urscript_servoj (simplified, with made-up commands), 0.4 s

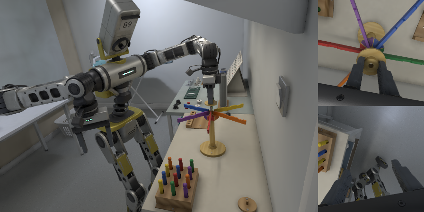R joints -38 101 50 112 -78 97 66, 360 -385 270, 1 -1 -100, -58 -82 0, 74. L joints 105 22 -98 75 104 -91 74, 517 98 266, 0 0 -100, -37 93 -1, 25. Torso joints 437. Base. Camera 910 -649 628, -63 66 -40, 76 64 -13
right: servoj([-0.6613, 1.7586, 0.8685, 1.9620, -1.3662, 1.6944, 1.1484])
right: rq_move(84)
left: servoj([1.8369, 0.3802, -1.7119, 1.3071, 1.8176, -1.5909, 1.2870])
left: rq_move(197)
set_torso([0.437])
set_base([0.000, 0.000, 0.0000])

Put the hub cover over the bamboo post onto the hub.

left: servoj([1.8228, 0.3839, -1.7160, 1.3159, 1.8067, -1.5778, 1.2907])
left: rq_move(255)
set_base([0.000, 0.000, -0.0002])
